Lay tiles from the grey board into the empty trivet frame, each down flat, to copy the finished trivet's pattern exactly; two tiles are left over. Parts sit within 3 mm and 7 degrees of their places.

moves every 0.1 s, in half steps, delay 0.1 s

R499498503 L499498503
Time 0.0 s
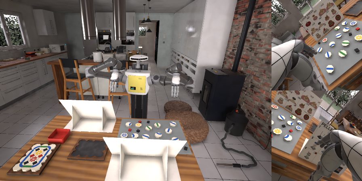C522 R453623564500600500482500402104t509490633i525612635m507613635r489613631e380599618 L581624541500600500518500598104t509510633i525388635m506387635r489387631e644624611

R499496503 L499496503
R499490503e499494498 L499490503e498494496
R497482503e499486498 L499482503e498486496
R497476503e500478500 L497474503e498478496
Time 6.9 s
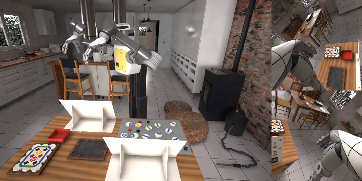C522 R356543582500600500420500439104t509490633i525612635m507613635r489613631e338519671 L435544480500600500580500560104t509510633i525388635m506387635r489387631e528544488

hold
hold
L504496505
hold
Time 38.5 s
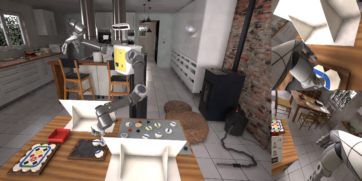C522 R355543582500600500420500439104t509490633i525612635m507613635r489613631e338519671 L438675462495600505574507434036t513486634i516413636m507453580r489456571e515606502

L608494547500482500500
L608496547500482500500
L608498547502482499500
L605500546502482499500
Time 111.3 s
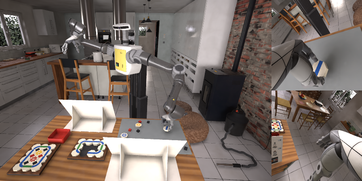C522 R355543582500600500420500439104t509490633i525612635m507613635r489613631e338520671 L558675490499600501552501415031t513483634i517420636m507453573r489456565e584574531

L395492459501462502500e476522475
L395496461499462503500t501491499m500500497r500499497e476528480
L398498462499462503500e475526478
L395496461499460503500e473528477
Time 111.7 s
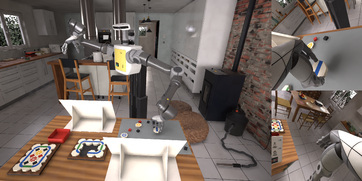C522 R355543581500600500420500439104t509490633i525612635m507613635r489613631e338519671 L535674481499600502573502432031t513483634i517419636m507453570r489455562e579578526

L395498461499460503500t501491499m500499499r500498499e473526477
L395496461499462503500
L395498459499462503500
L395496459499462503500
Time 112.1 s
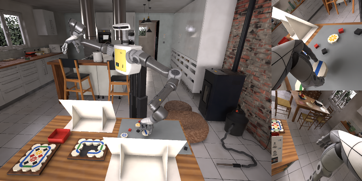C522 R355543582500600500420500439104t509490633i525612635m507613635r489613631e338520671 L513674472498600503590503456031t513483634i517419636m507452568r489453560e572583521

L395496459497462503500
L395496461497462503500e462520473
L395498461497460503500
L395496461497460503500
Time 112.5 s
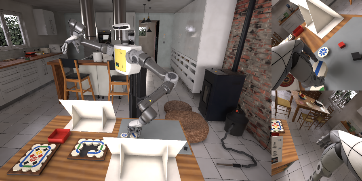C522 R355543582500600500420500439104t509490633i525612635m507613635r489613631e338519671 L490674463496600502598504482031t513483634i517419636m507452568r489453560e564588515

L394496461497462503500
L395496461496462502500
L395498459496462502500
L394496461497462503500
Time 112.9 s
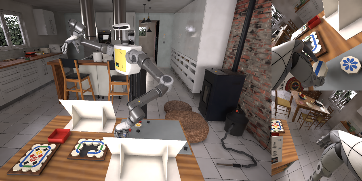C522 R355543582500600500420500439104t509490633i525612635m507613635r489613631e338519671 L468674454495600501599505511031t513483634i517419636m507452568r489453560e552594509

L394496461497462503500
L395496461496462502500
L393496460495460502500
L393498460495460502500
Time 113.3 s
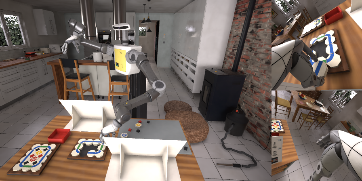C522 R355543582500600500420500439104t509490633i525612635m507613635r489613631e338519671 L445674445494600500592506538031t513483634i517419636m507452568r489453560e535605507

L396500462496462500500
L399500463496464500500
L410504469496468500500
L426510476496472500500
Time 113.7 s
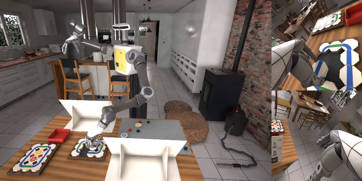C522 R355543582500600500420500439104t509490633i525612635m507613635r489613631e338519671 L423675436494600497579507561031t513483634i517419636m507452568r489453560e512615508

L450516485496480500500
L468518492496488500500
L486512497
hold
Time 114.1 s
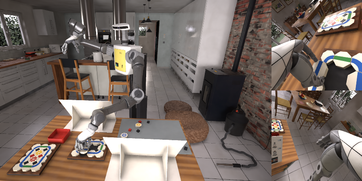C522 R355543582500600500420500439104t509490633i525612635m507613635r489613631e338519671 L413678432494600495570507571031t513483634i517419636m507452568r489453560e500618510

hold
hold
L501502502
L501508502497498499500
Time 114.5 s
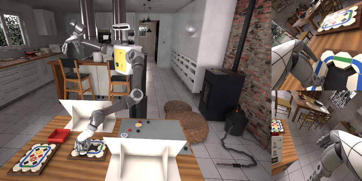C522 R355543582500600500420500439104t509490633i525612635m507613635r489613631e338519671 L413679432495600495570508571031t513483634i517419636m507452568r489453560e500618511

L499512503
L502516504
L502512504
L502508504
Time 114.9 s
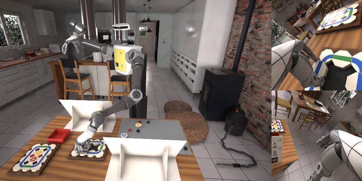C522 R355543582500600500420500439104t509490633i525612635m507613635r489613631e338519671 L413682432495600494570508571031t513483634i517419636m507452568r489453560e498619512

hold
L502500504
hold
hold
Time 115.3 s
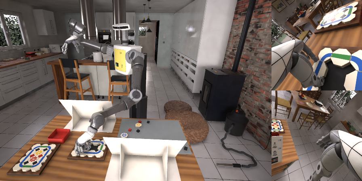C522 R355543582500600500420500439104t509490633i525612635m507613635r489613631e338519671 L413683432495600494570508571031t513483634i517419636m507452568r489453560e498619512

Lt501493499i500507499
Lt500498500i500502500
Lt500501500i500499500
hold
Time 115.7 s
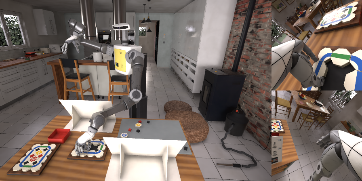C522 R355543582500600500420500439104t509490633i525612635m507613635r489613631e338519671 L414683432495600494570508571032t513484634i516418636m507452568r489453560e498619512

Lt500501500
Lt500501500i500499500
Lt499503500i500497500
Li500496500m500500501
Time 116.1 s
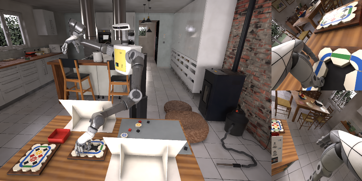C522 R355543582500600500420500439104t509490633i525612635m507613635r489613631e338519671 L414683432495600494570508571035t513485634i516416636m507452568r489453560e498619512

Lt500501500i500496500m500501505r500502504
Lt500499500i500498500m500500506r500503507
Lm500500507r500503507
L502494504m500500506r500501506
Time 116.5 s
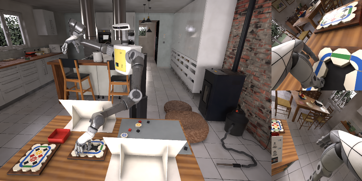C522 R355543582500600500420500439104t509490633i525612635m507613635r489613631e338519671 L414683432495600494570508571037t513486634i516413636m507453575r489456567e498619512

L502488504m500500505r500500504
L502476504
L506464504
L525462511
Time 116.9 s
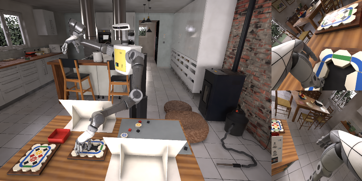C522 R355543582500600500420500439104t509490633i525612635m507613635r489613631e338519671 L414679432495600493570508571037t513486634i516413636m507453580r489456571e500619511

L547466519502500499500
L575478531
L593486542502500499500
L599494551
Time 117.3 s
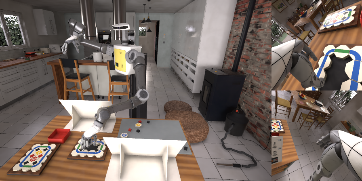C522 R355543582500600500420500439104t509490633i525612635m507613635r489613631e338519671 L428674438496600494569508572037t513486634i516413636m507453580r489456571e518619514

L597498558
L592500565504502498500
L588500571
L585498574504500498500
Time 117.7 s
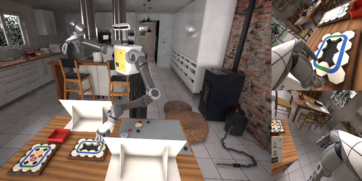C522 R355543582500600500420500439104t509490633i525612635m507613635r489613631e338519671 L448674451496600495570507571037t513486634i516413636m507453580r489456571e540619522

L582500578
L579500581
L576500585504502498500
L573500588
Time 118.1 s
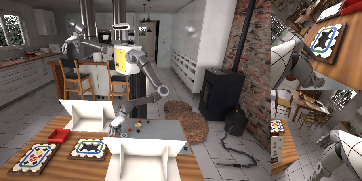C522 R355543582500600500420500439104t509490633i525612635m507613635r489613631e338519671 L465674468496600496570505571037t513486634i516413636m507453580r489456571e559617535

L573500588
L572502589
L572500589502500499500
L572500589503500497500
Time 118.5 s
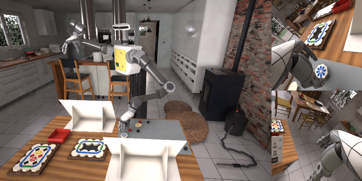C522 R355543582500600500420500439104t509490633i525612635m507613635r489613631e338520671 L481674486497600497570505571037t513486634i516413636m507453580r489456571e574613552

L573500588
L572504584
L572506580502502499500
L564508570
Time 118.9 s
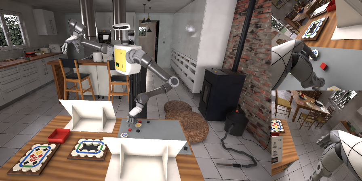C522 R355543582500600500420500439104t509490633i525612635m507613635r489613631e338520671 L496675503498600497571503571037t513486634i516413636m507453580r489456571e586606571

L553512556502500499500
L538520538
L523522523502500499500
L511514510
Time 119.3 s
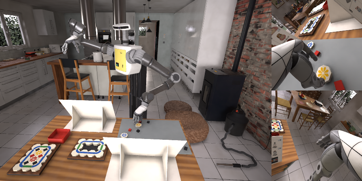C522 R355543582500600500420500439104t509490633i525612635m507613635r489613631e338520671 L505678512499600498571502571037t513486634i516413636m507453580r489456571e589602581

L504504505
hold
hold
L501510502
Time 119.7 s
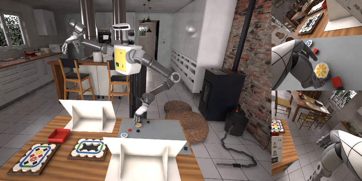C522 R355543582500600500420500439104t509490633i525612635m507613635r489613631e338520671 L505679512499600499571502571037t513486634i516413636m507453580r489456571e590602582

L501524502
L501526502
L500518500
hold
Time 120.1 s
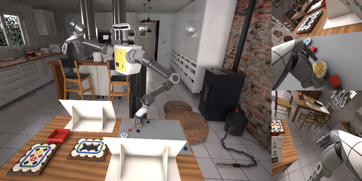C522 R355543582500600500420500439104t509490633i525612635m507613635r489613631e338520671 L505684512499600499571502571037t513486634i516413636m507453580r489456571e588604582

L501502502
hold
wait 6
Lt500498500i500503500
Lt501495500i500507500
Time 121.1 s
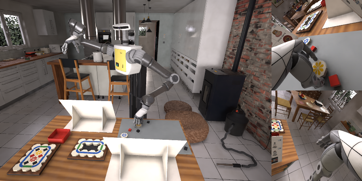C522 R355543582500600500420500439104t509490633i525612635m507613635r489613631e338520671 L505684512499600499571502571036t513485634i516414636m507453580r489456571e588605582

Lt501492500i500510500
Lt501491500i500502500
Lt500498500i501504499
Lt500495499i501509498m500500497r500500497
L500490500t500495499
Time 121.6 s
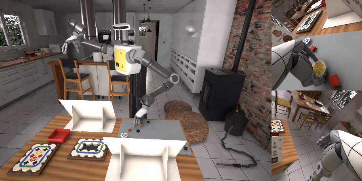C522 R355543582500600500420500439104t509490633i525612635m507613635r489613631e338520671 L505684512499600499571502571031t513482634i516417636m507453580r489456571e588605582

L500470500t500492499i500510499m500500497r500500497
L485456487t501490499m500500497r500500497
L462454462t501490499i501508499m500500497r500500497
L442464438t500490499m500500497r500500497e480512408
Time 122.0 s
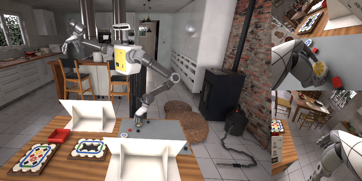C522 R355543582500600500420500439104t509490633i525612635m507613635r489613631e338520671 L503678510499600499571502571031t513483634i516419635m507452575r489456566e588603576

L432478420t500491499m500500497r500499497e465522395
L429488413t501491499m500500497r500499497
L429492413t500491499m500500497r500499497
L430494415t500491499m500500497
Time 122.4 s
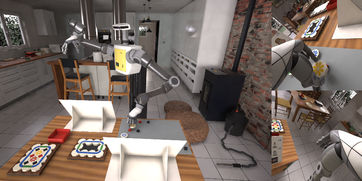C522 R355543581500600500420500439104t509490633i525612635m507613635r489613631e338519671 L488675492499600499571501571031t513483634i516419635m507452571r489455562e578609554

L431496417t500491499m500499497r500499499
L430494415t500491499r499498499
L427496418t500491499
L424496420t500491499
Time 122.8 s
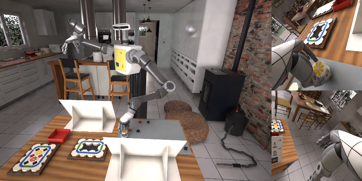C522 R355543582500600500420500439104t509490633i525612635m507613635r489613631e338519671 L473674474499600499571501571031t513483634i516419635m507451568r489454560e564613536

L421496423t500491499
L416494428t500491499
L410494434t500491499
L404496446t500491499
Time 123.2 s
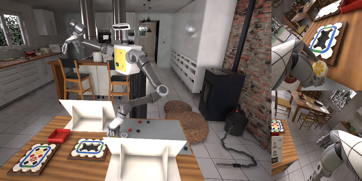C522 R355543582500600500420500439104t509490633i525612635m507613635r489613631e338519671 L455674457499600499571501571031t513483634i516419635m507451568r488453560e544616522

L399496455
L394496463
L395498474
L400502485498498501500
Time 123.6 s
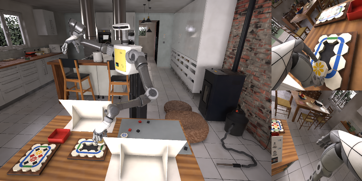C522 R355543582500600500420500439104t509490633i525612635m507613635r489613631e338519671 L433674447499600500571501571031t513483634i516419635m507451568r488453560e522619514

L413508495
L434512503
L459518505
L478516505
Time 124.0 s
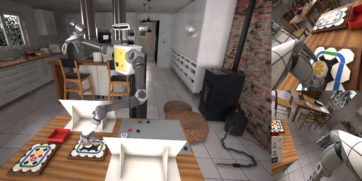C522 R355543582500600500420500439104t509490633i525612635m507613635r489613631e338519671 L416677445499600499570501571031t513483634i517419635m507451568r488453560e506620513

hold
hold
hold
hold
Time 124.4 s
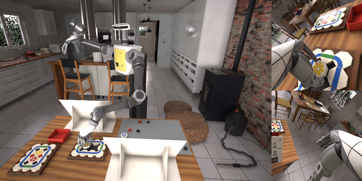C522 R355543582500600500420500439104t509490633i525612635m507613635r489613631e338519671 L414679445499600499570502571031t513483634i517419635m507451568r488453560e505621514

L501500502499500498500
L500502500
L498504501499498498500
L499506503
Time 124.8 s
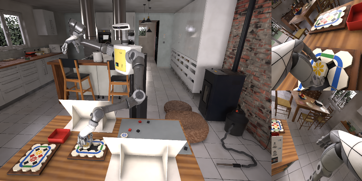C522 R355543582500600500420500439104t509490633i525612635m507613635r489613631e338519671 L414680445500600499570501572031t513483634i517419635m507451568r488453560e504621514

L502512504
L502514504
L502514504
L501510502
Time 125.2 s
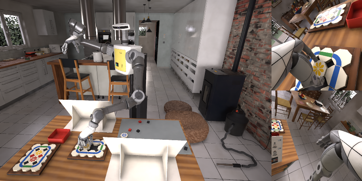C522 R355543582500600500420500439104t509490633i525612635m507613635r489613631e338519671 L414683445500600499570501572031t513483634i517419635m507451568r488453560e503622515

hold
hold
hold
Lt500493499i500506499
Lt500498500i500502500
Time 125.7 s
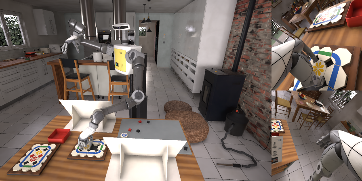C522 R355543582500600500420500439104t509490633i525612635m507613635r489613631e338519671 L414684445500600499570501572032t513483634i516419635m507451568r488453560e503622515

Lt500501500i500499500
hold
Lt500501500
Lt500501500i500499500
Lt499503500i500497500
hold
Lt500501500i500497500m500501504r500501503
Lt500499500m500501506r501503507
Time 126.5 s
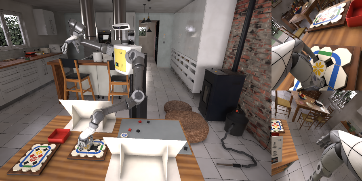C522 R355543582500600500420500439104t509490633i525612635m507613635r489613631e338519671 L414684445500600499570501572038t512487634i516414635m507452569r488453561e503622515

Lm500500506r501503507
L502496504m500500507r500502506
L502490505m499500506r500500504
L502474504m499501504r500500503
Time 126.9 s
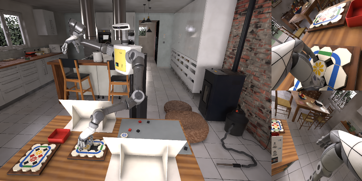C522 R355543582500600500420500439104t509490633i525612635m507613635r489613631e338519671 L414683445500600499570501572037t513486634i516414635m507453578r489457569e503622515

L505460502m500500502
L524460505500498500500m500500501
L549468507500494500500
L579478507500490500500
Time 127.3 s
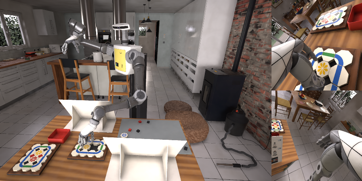C522 R355543582500600500420500439104t509490633i525612635m507613635r489613631e338519671 L419676446500600498568501573036t513486634i516413635m506453580r489457571e510621515

L598486510502488499500
L609494509502488499500e588494516
L609498509501486502500e588492521
L610500511500486500500e584492527
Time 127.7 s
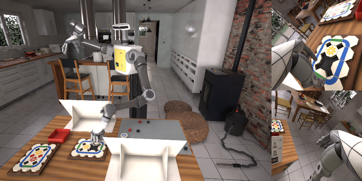C522 R355543582500600500420500439104t509490633i525612635m507613635r489613631e338519671 L441674447500600498561501579036t513486634i516413635m506453580r489457571e530621519

L609500509500486500500
L609498509502486499500
L607498510502486499500
L609498509500486500500
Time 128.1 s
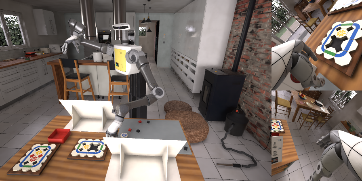C522 R355543582500600500420500439104t509490633i525612635m507613635r489613631e338519671 L465674448500600499552501585036t513486634i516413635m506453580r489457571e547618526

L609500509500488500500
L610500511500488500500
L610498511500486500500
L607498510500486500500
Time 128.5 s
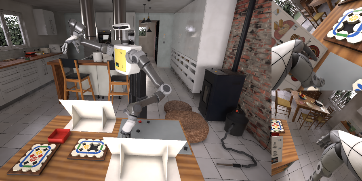C522 R355543582500600500420500439104t509490633i525612635m507613635r489613631e338519671 L488674450499600499543502590036t513486634i516413635m506453580r489457571e563614535

L607498510499486498500
L609498509499486498500
L609498509500486500500
L609498509500486500500
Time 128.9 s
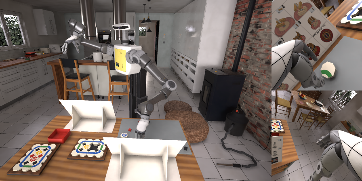C522 R355543582500600500420500439104t509490633i525612635m507613635r489613631e338519671 L512674451499600498534502594036t513486634i516413635m506453580r489457571e574608545

L607500510500486500500
L605502511499486498500
L601504511499488498500
L589506509500488500500
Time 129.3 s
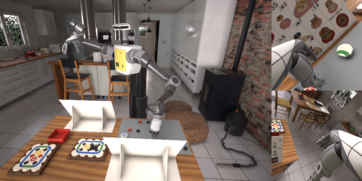C522 R355543582500600500420500439104t509490633i525612635m507613635r489613631e338519671 L534675452500600498525502597036t513486634i516413635m506453580r489457571e582603553

L573510507500490500500
L551516506499494498500
L530520504499496498500
L512512503
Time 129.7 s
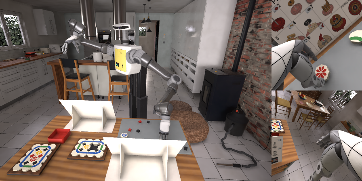C522 R355543582500600500420500439104t509490633i525612635m507613635r489613631e338520671 L546679453500600498519502598036t513486634i516413635m506453580r489457571e584602556

hold
hold
hold
hold
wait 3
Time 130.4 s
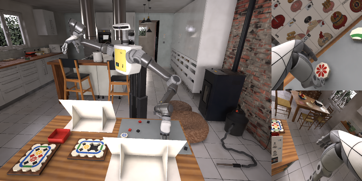C522 R355543582500600500420500439104t509490633i525612635m507613635r489613631e338519671 L547679453500600498519502598036t513486634i516413635m506453580r489457571e584603557

L499510503
L499522503
L499524503
L501518502
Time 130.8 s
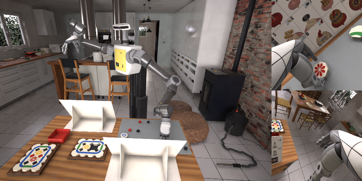C522 R355543582500600500420500439104t509490633i525612635m507613635r489613631e338519671 L546683453500600498519502598036t513486634i516413635m506453580r489457571e582605556

hold
L500502504
hold
hold
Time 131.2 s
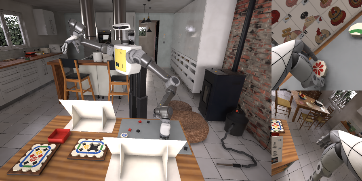C522 R355543582500600500420500439104t509490633i525612635m507613635r489613631e338519671 L546685453500600498519502598036t513486634i516413635m506453580r489457571e582606557

L501496502i500502500
Lt501497500i500505500
Lt501493500i500508500
Lt502490500i500505500
Lt500501500i500501500
